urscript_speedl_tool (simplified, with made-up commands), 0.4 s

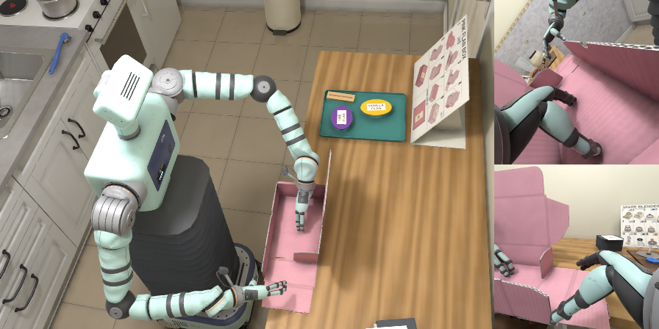R -133 1527 633, 38 65 66, 92 -18 -36, 81, tips 13 -10 103, 18 89 104, 4 90 105. L -19 1580 888, 0 100 -2, 18 2 98, 81, tips 14 7 103, 18 -89 104, 3 -90 105. Base. Camera 2454, -11 81 58, 99 13 0

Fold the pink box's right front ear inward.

right: speedl(in_tool([0.050, -0.037, 0.045, 0.00, 0.00, 0.00]), a=5)
right: rq_move(0)
right: set_thumb([0.000, 0.000, 0.000])
right: set_index([0.000, 0.000, 0.000])
right: set_middle([0.000, 0.000, 0.000])
left: speedl(in_tool([0.000, 0.000, 0.000, 0.00, 0.00, 0.00]), a=5)
left: rq_move(0)
left: set_thumb([0.000, 0.000, 0.000])
left: set_index([0.000, 0.000, 0.000])
left: set_middle([0.000, 0.003, 0.001])
set_base([0.000, 0.000, 0.000])
